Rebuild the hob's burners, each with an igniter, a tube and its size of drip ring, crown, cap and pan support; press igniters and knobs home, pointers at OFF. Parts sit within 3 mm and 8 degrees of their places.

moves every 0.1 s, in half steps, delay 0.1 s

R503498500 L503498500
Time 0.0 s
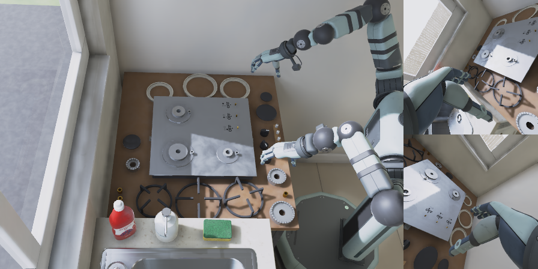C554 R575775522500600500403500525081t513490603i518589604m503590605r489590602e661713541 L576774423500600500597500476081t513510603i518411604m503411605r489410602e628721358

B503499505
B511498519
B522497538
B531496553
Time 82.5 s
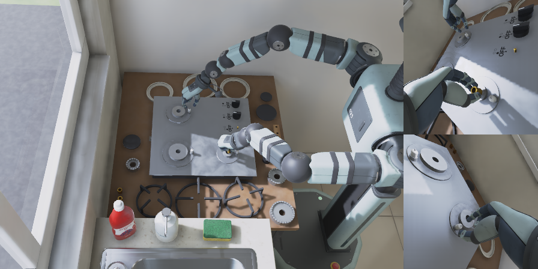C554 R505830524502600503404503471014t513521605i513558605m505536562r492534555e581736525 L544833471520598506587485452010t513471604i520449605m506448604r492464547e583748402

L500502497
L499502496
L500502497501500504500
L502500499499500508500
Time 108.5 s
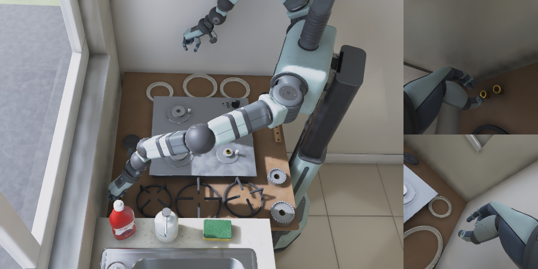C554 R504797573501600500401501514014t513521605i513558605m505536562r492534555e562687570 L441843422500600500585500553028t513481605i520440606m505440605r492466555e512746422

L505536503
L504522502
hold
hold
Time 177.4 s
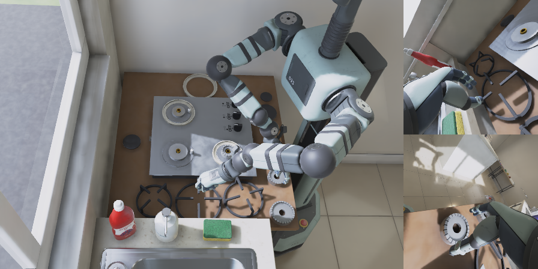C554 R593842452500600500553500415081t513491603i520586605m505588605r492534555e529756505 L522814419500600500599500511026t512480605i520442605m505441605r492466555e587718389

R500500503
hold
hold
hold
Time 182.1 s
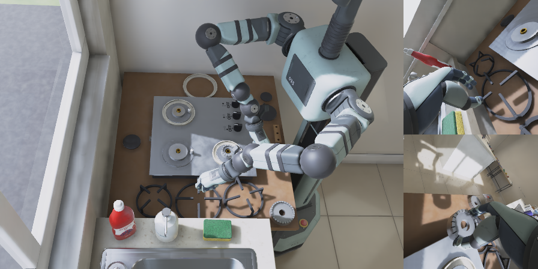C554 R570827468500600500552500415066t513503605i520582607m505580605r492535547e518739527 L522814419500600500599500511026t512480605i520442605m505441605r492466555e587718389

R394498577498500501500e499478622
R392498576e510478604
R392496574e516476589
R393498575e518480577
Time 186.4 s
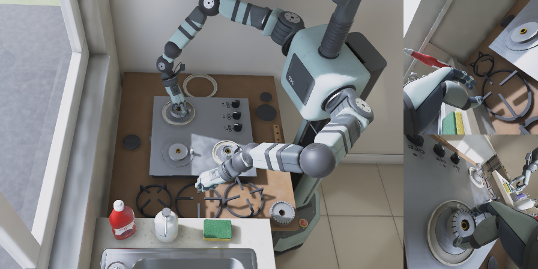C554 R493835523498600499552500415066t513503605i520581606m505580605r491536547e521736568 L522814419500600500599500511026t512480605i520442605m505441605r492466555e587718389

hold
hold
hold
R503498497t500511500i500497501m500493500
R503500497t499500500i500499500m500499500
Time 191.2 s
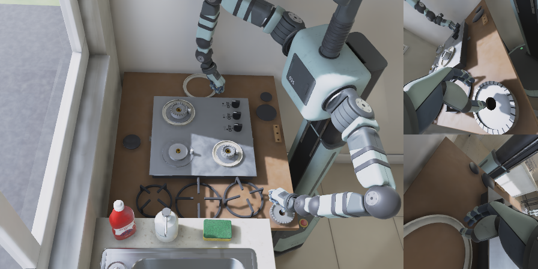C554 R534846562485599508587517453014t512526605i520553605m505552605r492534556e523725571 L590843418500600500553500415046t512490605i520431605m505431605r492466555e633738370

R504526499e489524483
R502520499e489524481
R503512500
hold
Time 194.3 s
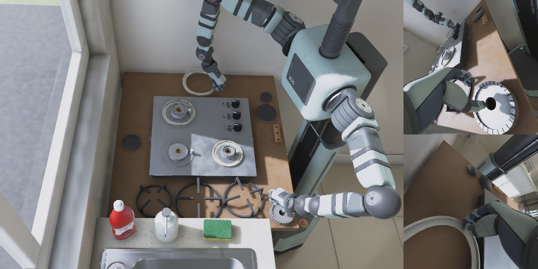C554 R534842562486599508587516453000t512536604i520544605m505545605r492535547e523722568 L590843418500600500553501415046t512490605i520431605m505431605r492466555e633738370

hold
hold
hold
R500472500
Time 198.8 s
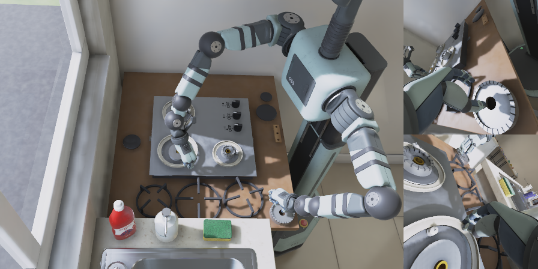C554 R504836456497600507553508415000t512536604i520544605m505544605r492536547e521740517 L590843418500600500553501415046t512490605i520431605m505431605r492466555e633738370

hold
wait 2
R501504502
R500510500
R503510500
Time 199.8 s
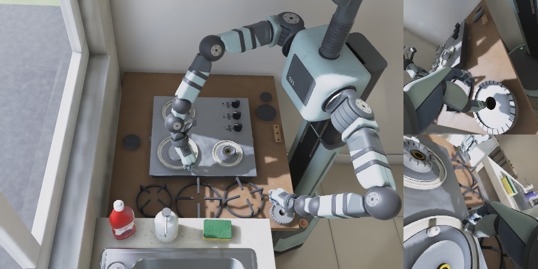C554 R504839456497600507553508415000t512536604i520544605m505544605r492536547e521743516 L590843418500600500553501415046t512490605i520431605m505431605r492466555e633738370

R503506503
R501502504
hold
hold
R501500504
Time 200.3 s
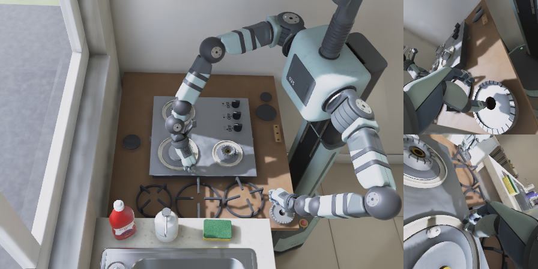C554 R504840455497600507553508415000t512536604i520544606m505544605r492536547e522744516 L590843418500600500553501415046t512490605i520431605m505431605r492466555e633738370

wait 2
L502514506499500498500
L505528509
L505532506
L501526502
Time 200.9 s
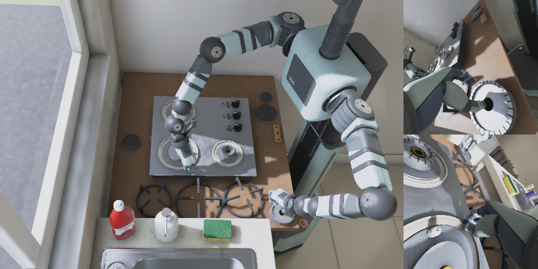C554 R504840456497600508553508415000t512536604i520544606m505544605r492536547e522744516 L590846418501600500553500415046t512490605i520431605m505431605r492466555e630740370

R501500502498502501500 L501516502
hold
hold
Ri494476485
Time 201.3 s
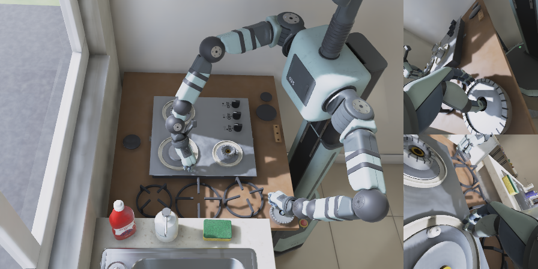C554 R504840455497600507552508415000t512536604i520544606m505544605r492536547e522744516 L591850418500600500553500415046t512490605i520431605m505431605r492466555e627742370

Lt501496500i500502500m500501500
Lt501493500i500505500m500505500
hold
L500498503t500495500i500505500m500505500
Lt500496500i500505500m500505500
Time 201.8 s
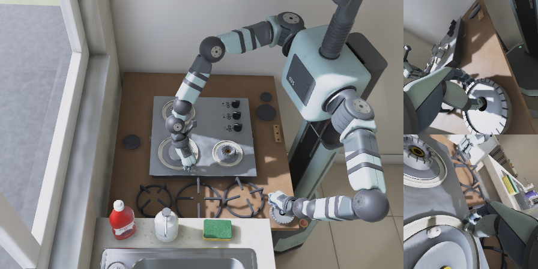C554 R504840455497600507552508415000t512536604i520544605m505544605r492536547e522744516 L591850418500600500553500415036t513484605i520436605m505435605r492466555e627742370

Lt500495500i500505500m500504500
Lt500500499i500505500m500504500
Li500501500m500504500
Lm500505500
Lt500489498i499504499m500502499
Lt501478495i499510498m500506498r500500498
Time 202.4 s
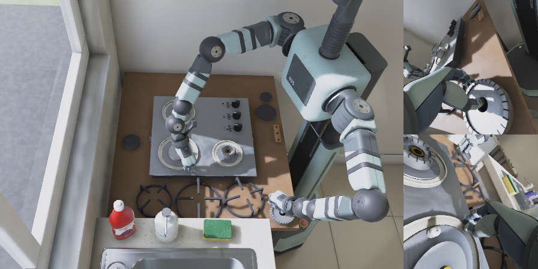C554 R504840455497600507552508415000t512536604i520544605m505544605r492536547e522744516 L590850419500600500553500415031t513484604i520440605m505442605r492466555e627742370

Lt502471492i499513497m500509496
Lt502474492m499511496r500500497
Li498514496
Lt503475492m499512496r500500498
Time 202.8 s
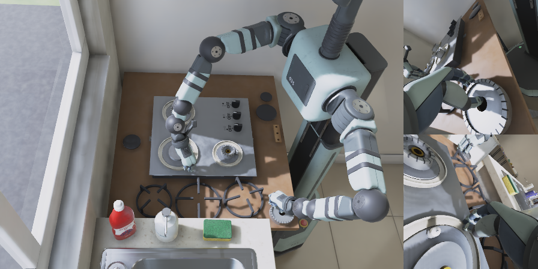C554 R504840455497600507552508415000t512536604i520544605m505544605r492536547e522744516 L591850419500600500553500415027t512480604i521441605m505441605r492466553e627742370

Lr500500498
hold
Rt506533479i495482490m499484490 L501496502r500500498
Rt502512495i499493497m500494497 L501488502
R501502504t500499500i500501500m501500500 L501474502r500500498
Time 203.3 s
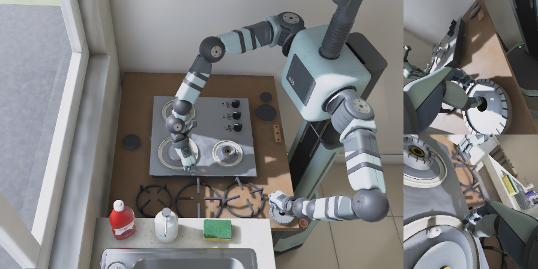C554 R504840455497600507552508415000t512536604i520544605m505544605r492536547e522744516 L591850418500600500553500415027t513481604i520441605m505441605r492466550e627742370

Rm500501500 L501454502
Rt500499500i499501500 L498436504
R503500503m499501500 L482416513500496500500r500499499
R503498503t500497500i499503500m500503500 L463408521499494498500e522458505
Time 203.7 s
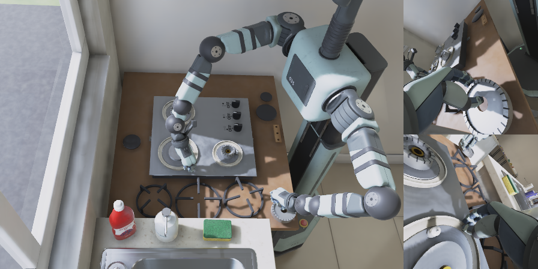C554 R504840455497600507552508415000t512534604i520546606m505546605r492536547e522744516 L590841418500600500553500415027t513481604i520441605m505441605r492466549e634737371

R500488503t500493500i500507499m500507499r500499502 L441434529497492500500e454454502
R500478503t500492500i500506500r500498505 L426466539497490500500e396462504
R498468507t500495500i500504500m500503500r500498505 L412484551500488500500r499499499e371478512
R496456520499504498500i500501500r500498506 L399492557500486500500e369492522
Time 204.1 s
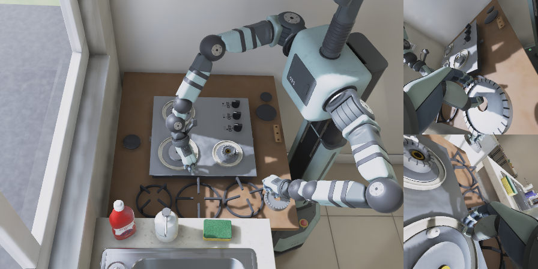C554 R504838456497600507552508415010t512529604i520551605m505552605r492535549e521742517 L579828424501600499558499418027t513481605i520441605m505441605r492465548e627728371

R488446542499512498500r500499504 L392494561500484500500e369500535
R478446576497522500500r500500503 L390494565498482501500
R469452602496528498500e484456605 L390494565498482501500
R464460615493534498500r500500501e492464617 L390494565498482501500
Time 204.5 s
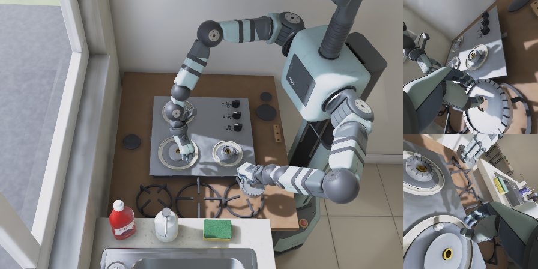C554 R501828464498600506544507411013t512527604i520552605m505552605r492534554e519731527 L556827436501600499567498426027t513481605i520441605m505442605r491464547e599727378

R464466618494536500500e502470614 L392494561500480500500
R462466619494536500500 L390494559500480500500
R465468614496532498500 L390494559498482501500
R467468607497528500500 L390496559498482501500
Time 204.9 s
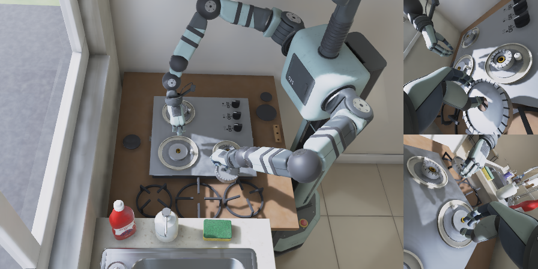C554 R493821489500600502520502402013t512527604i520552605m505552605r492534555e519724552 L532826449502600499576498435027t513481605i520441605m505442605r491464547e579727392

R475474587497522500500 L392496558498482501500
R481482564500512500500 L393494557500484500500t501475491
R490488540500504500500 L392494555500486500500e452532586
R497492515 L398496550498488501500e461540583
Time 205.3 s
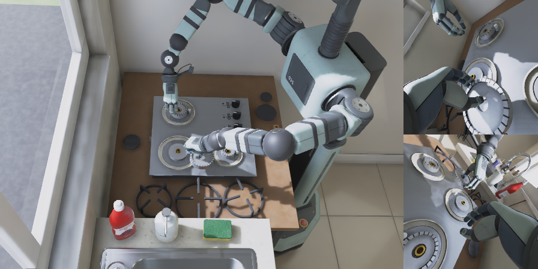C554 R487815508500600499504499400013t512527604i520552605m505552605r492534555e523720568 L508826462502600499584497446027t513481604i520441605m505442605r491464547e565730410

L411500544500490503500e466542584
L435506534500494503500
L462510520
L487508506
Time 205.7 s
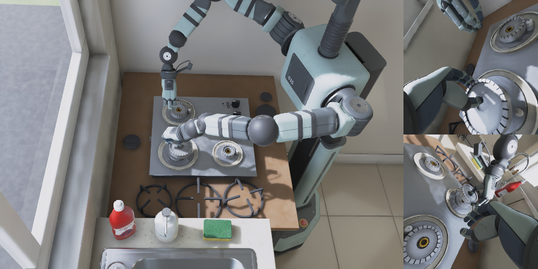C554 R486815510501600499504499400013t512527604i520552605m505552605r492534555e524720569 L488826472502600499587498452027t512481604i520441605m505441605r491464547e558738427

L499506498
L503504497
L503502497
hold
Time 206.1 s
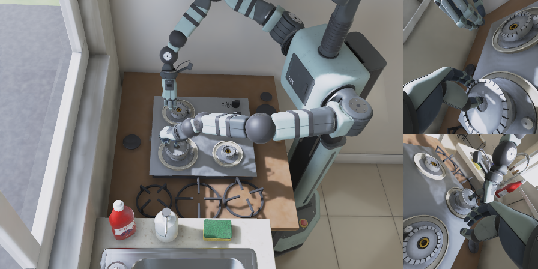C554 R487815510500600499504499400013t512527604i520552605m505552605r492534555e524720569 L486829473502600499588498452027t512481604i520441605m505441605r491464547e557741430

hold
hold
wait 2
R503498497 L505496496
R505498496
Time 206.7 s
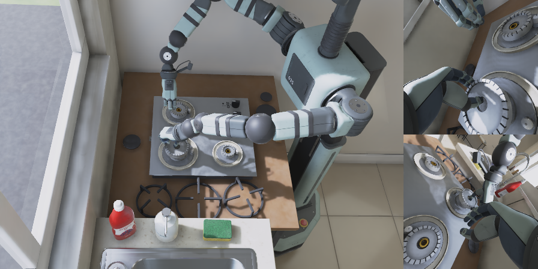C554 R487815510500600499504499400013t512527604i520552605m505552605r492534555e524720569 L486829473502600498588498452027t512481604i520441605m505441605r491464547e557741430

R505498496 L505496496
hold
hold
hold
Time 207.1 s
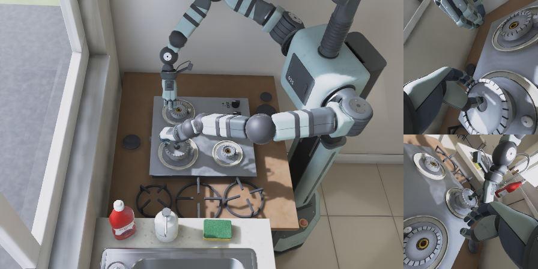C554 R487815509500600499504499400013t512527604i520552605m505552605r492534555e524720569 L486829473501600498588498452027t512481604i520441605m505441605r491464547e557741429

L508508504502498499500
L511518507504498499500
L510518505503500500500
L507514499
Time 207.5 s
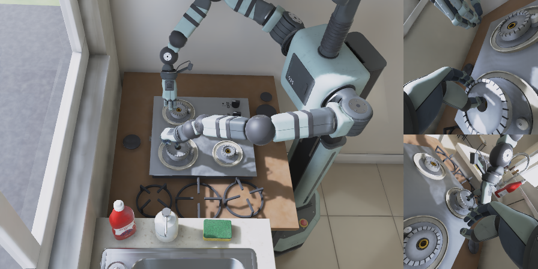C554 R487815509500600499504499400013t512527604i520552605m505552605r492534555e524720569 L487831474502600500588498453027t512481604i520441605m505441605r491464547e557742429

L506508500
hold
hold
hold
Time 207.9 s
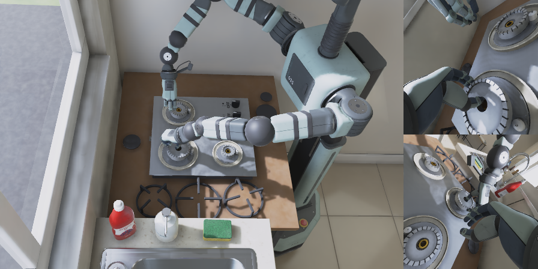C554 R487815509500600499504499400013t512527604i520552605m505552605r492534555e524720569 L488833474502600500588499452027t512481604i520441605m505441605r491464547e557744429

hold
L502502496
L502506496
L502506499
L503504500
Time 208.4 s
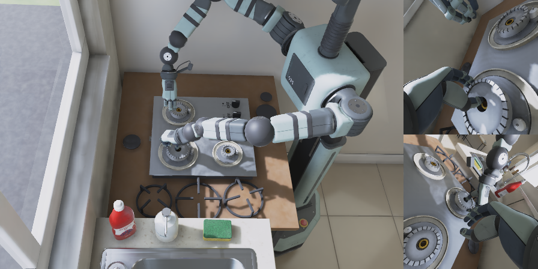C554 R487815509500600499504499400013t512527604i520552605m505552605r492534555e524720569 L487834474502600500588499452027t512481604i520441605m505441605r491464547e557745429

hold
hold
L504500499t503475492m500512495
hold
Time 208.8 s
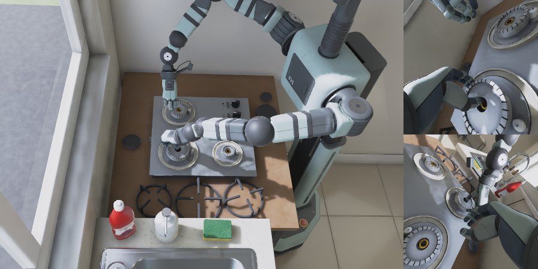C554 R487815509500600499504499400013t512527604i520552605m505552605r492534555e524720569 L487834474502600500588498452027t512481604i520441605m505441605r491464547e557745430

hold
hold
L504502499503500500500t502487497i499507498m500506498
Lt500501500i500501500m500501500
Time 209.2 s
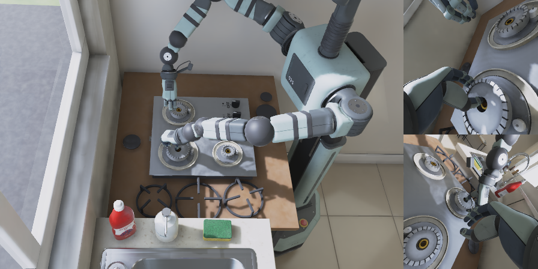C554 R487815509500600499504499400013t512527604i520552605m505552605r492534555e524720569 L487834474502600500588498452027t512481604i520441605m505441605r491464547e557745430

Li500499500m500499500
Li500499500
Lt501500500i500499500m500499500
L503498497t500501500i500498500m500499500
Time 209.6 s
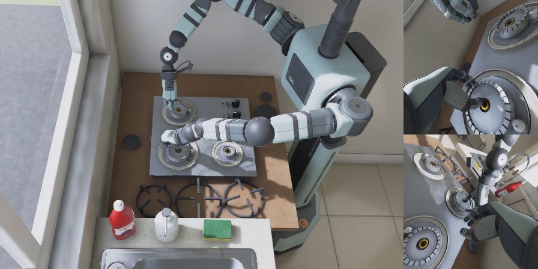C554 R487815509500600499504499400013t512527604i520552605m505552605r492534555e524720569 L488834474502600501588499452030t512483604i520440605m505440605r491464547e557745430

L503486497t501505500i500495500m500495500
L503474497t501509500i500493500m500493500r500501504
L503466500t501506500i500495500
L503466500t500503500m500497500r500501504
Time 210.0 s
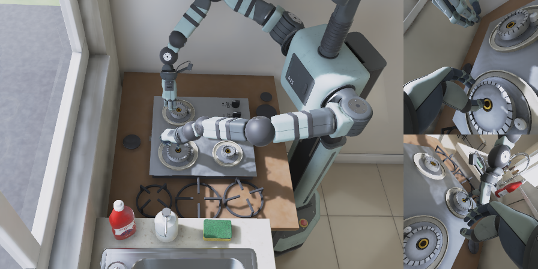C554 R487815509501600499504499400013t512527604i520552605m505552605r492534555e524720569 L488831474502600501588499452041t512488604i520434605m505435605r491465549e557743429

L504478499r501501505
Lt500499500
Lr500501504
Lr500500502
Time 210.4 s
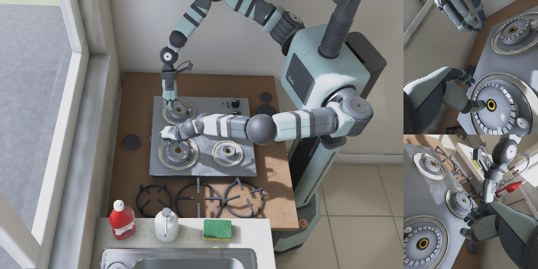C554 R487815509500600499504499400013t512527604i520552605m505552605r492534555e524720569 L488828474502600501588499452044t512489604i520433605m505433605r492466554e557740428

hold
hold
B500500504
B500500516
B500499534
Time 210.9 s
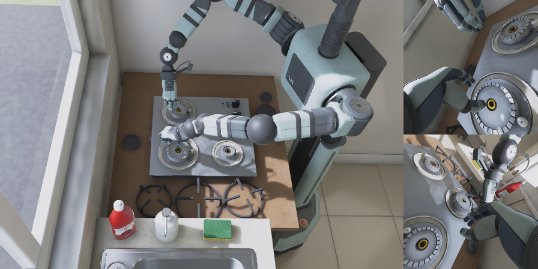C554 R487815508500600499504499400013t512527604i520552605m505552605r492534555e524720569 L488828473502600501588499453043t513489604i520433605m505433605r492466556e558740428

B500499550
B500498561
B500499565
B500499567
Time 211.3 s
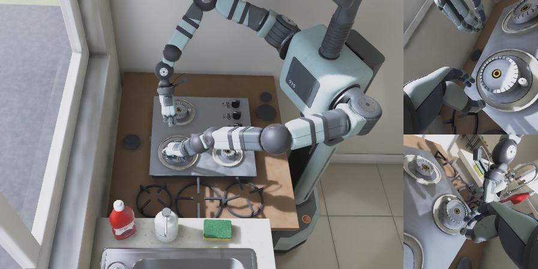C554 R487815487501600499520499402013t512527604i520552605m505552605r492534555e515720555 L493828452502600502594499467043t513489604i520433605m505433605r492466556e568740420

B499499560
B499498551
B500499535
B500500518
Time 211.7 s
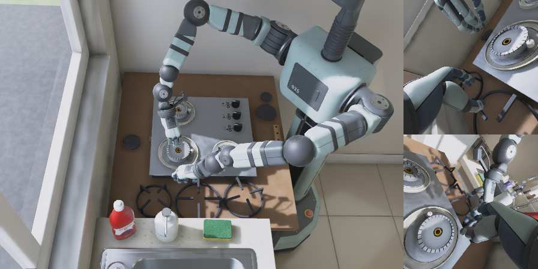C554 R491815464501600500536499407013t512527604i520552605m505552605r492534555e507720535 L504828431501600502599499483043t513489604i520433605m505433605r492466556e583740411

hold
hold
hold
hold
